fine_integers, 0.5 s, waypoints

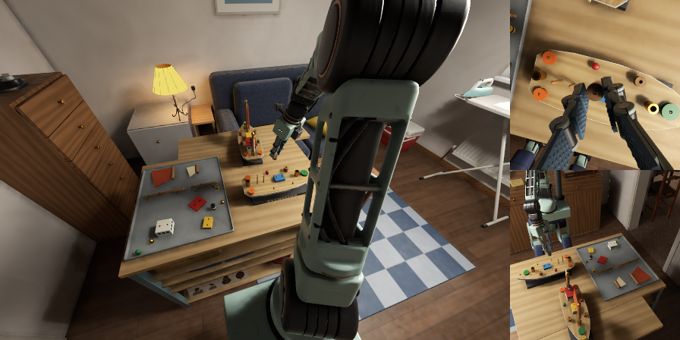R 526 -129 1067, 25 14 -96, 49 -87 1, 20. Base. Head -16 45. Camera -2 113 1533, 68 -19 -71, -27 -96 0
52606,-12881,106738,-29428,-7716,-4367,2044,0,0,0,-2770,7846

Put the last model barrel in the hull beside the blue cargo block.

46673,-20175,99308,-29236,-8102,-4272,87,35,17,3,-2765,7843
